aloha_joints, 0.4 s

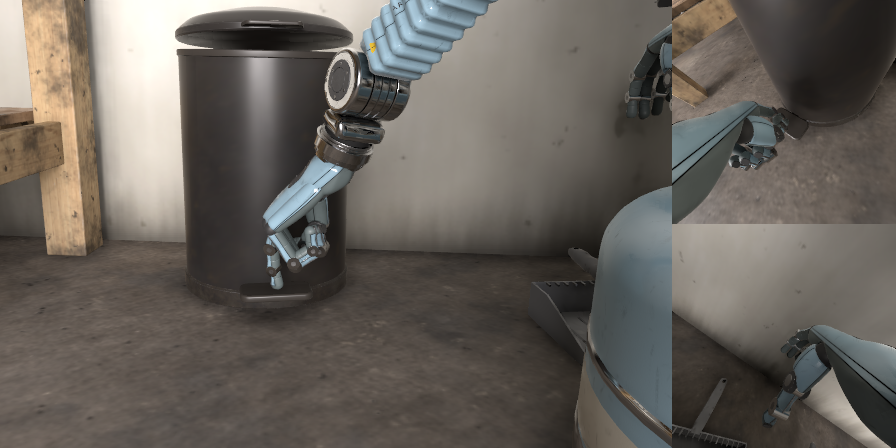R joints 25 14 -45 102 -41 -62 64, 498 10 276, 0 0 -100, 100 0 0, 108, tips 16 23 126, 25 155 127, 7 155 127, -11 156 122, -28 156 103. L joints 13 12 33 60 13 -27 51, 333 461 86, 12 -46 -88, -24 -87 43, 0, tips 34 -119 86, 32 -164 129, 6 -62 69, -10 -58 62, -22 -58 57. Torso joints 19. Camera -400 403 336, 97 5 -25, 6 -100 2
[0.232, 0.202, 0.569, 1.054, 0.225, -0.463, 0.898, 0.00, 0.034, -0.119, 0.086, 0.032, -0.164, 0.129, 0.006, -0.062, 0.069, -0.010, -0.058, 0.062, -0.022, -0.058, 0.057, 0.430, 0.236, -0.780, 1.784, -0.708, -1.084, 1.123, 1.00, 0.016, 0.023, 0.126, 0.025, 0.155, 0.127, 0.007, 0.155, 0.127, -0.011, 0.156, 0.122, -0.028, 0.156, 0.103, 0.019]

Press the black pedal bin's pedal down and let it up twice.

[0.306, 0.248, 0.542, 0.848, 0.271, -0.361, 0.873, 0.00, 0.034, -0.119, 0.086, 0.031, -0.168, 0.126, 0.006, -0.062, 0.069, -0.010, -0.058, 0.063, -0.021, -0.058, 0.056, 0.431, 0.236, -0.780, 1.785, -0.708, -1.086, 1.121, 1.00, 0.016, 0.023, 0.126, 0.025, 0.155, 0.127, 0.007, 0.155, 0.127, -0.011, 0.156, 0.122, -0.028, 0.156, 0.103, 0.018]
